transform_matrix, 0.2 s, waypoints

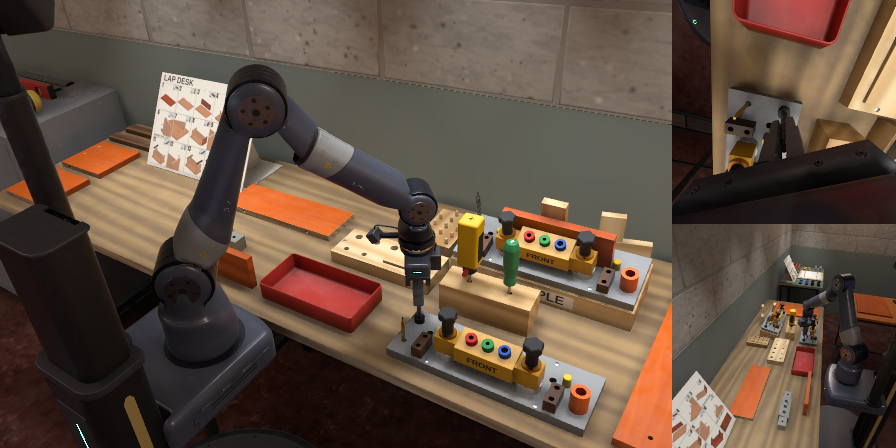R 343 -333 84, 0 -1 -100, 86 51 0, 8. Base. Camera -489 -814 899, 65 53 -55, 58 -81 -9
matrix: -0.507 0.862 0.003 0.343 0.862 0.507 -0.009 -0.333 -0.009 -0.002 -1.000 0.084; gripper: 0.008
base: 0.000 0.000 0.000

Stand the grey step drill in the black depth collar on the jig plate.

matrix: -0.507 0.862 0.004 0.344 0.862 0.507 -0.010 -0.334 -0.011 -0.002 -1.000 0.077; gripper: 0.000
